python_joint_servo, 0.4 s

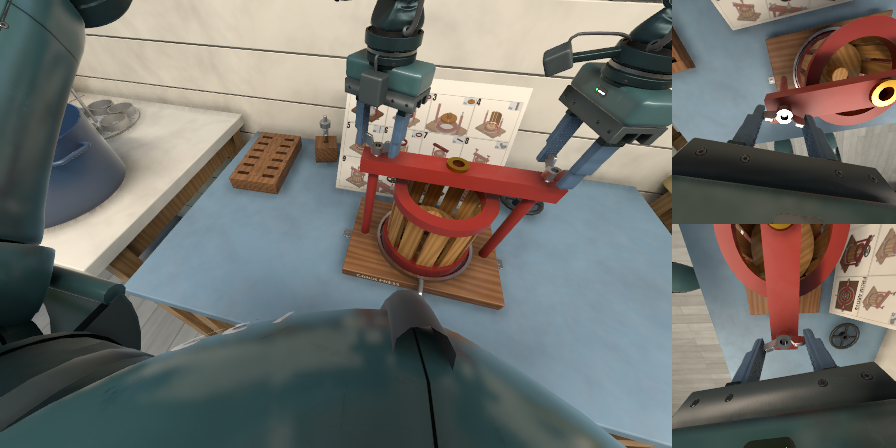R joints 113 46 -100 95 -73 96 -53, 475 -230 989, 0 0 -100, 98 19 0, 53. L joints 119 16 -108 83 -61 85 37, 475 41 988, -1 0 -100, -41 -91 1, 53. Torso joints 297. Base. Head 14 51. Camera 103 19 1220, 61 16 -77, 25 -97 0
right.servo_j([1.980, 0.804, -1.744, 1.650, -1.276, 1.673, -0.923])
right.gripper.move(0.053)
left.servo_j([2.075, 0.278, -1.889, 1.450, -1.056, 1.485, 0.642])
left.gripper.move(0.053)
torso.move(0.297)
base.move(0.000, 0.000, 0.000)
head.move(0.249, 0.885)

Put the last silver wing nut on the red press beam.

right.servo_j([2.025, 0.801, -1.807, 1.660, -1.250, 1.636, -0.093])
right.gripper.move(0.043)
left.servo_j([2.075, 0.276, -1.889, 1.450, -1.057, 1.483, 0.646])
left.gripper.move(0.043)
head.move(0.247, 0.885)
